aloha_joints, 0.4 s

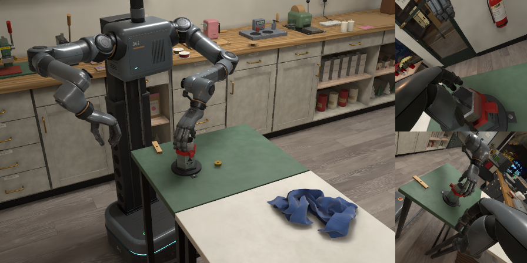R joints 40 92 -37 85 130 -79 -73, 520 -446 227, 0 0 -100, 25 97 0, 14, tips 17 31 123, 25 62 125, 6 62 124, -14 62 121. L joints 62 27 -64 92 68 -56 -1, 554 -126 127, -1 -1 -100, -30 95 -1, 90, tips 16 6 124, 29 -101 125, 6 -100 125, -17 -99 121. Torso joints 750. Base. Camera 1707 -999 923, -69 56 -46, 63 77 -1
[1.084, 0.466, -1.109, 1.606, 1.187, -0.981, -0.014, 0.94, 0.016, 0.006, 0.124, 0.029, -0.101, 0.125, 0.006, -0.100, 0.125, -0.017, -0.099, 0.121, 0.702, 1.605, -0.652, 1.482, 2.276, -1.386, -1.282, 0.15, 0.017, 0.031, 0.123, 0.025, 0.062, 0.125, 0.006, 0.062, 0.124, -0.014, 0.062, 0.121, 0.750, 0.000, 0.000, 0.000]

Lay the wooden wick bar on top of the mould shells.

[1.112, 0.480, -1.079, 1.631, 1.212, -1.022, 0.000, 0.93, 0.017, 0.006, 0.124, 0.029, -0.099, 0.125, 0.006, -0.100, 0.125, -0.018, -0.100, 0.121, 0.702, 1.605, -0.652, 1.482, 2.276, -1.386, -1.282, 0.15, 0.017, 0.031, 0.123, 0.024, 0.062, 0.125, 0.006, 0.062, 0.124, -0.014, 0.062, 0.121, 0.750, 0.000, 0.000, 0.000]
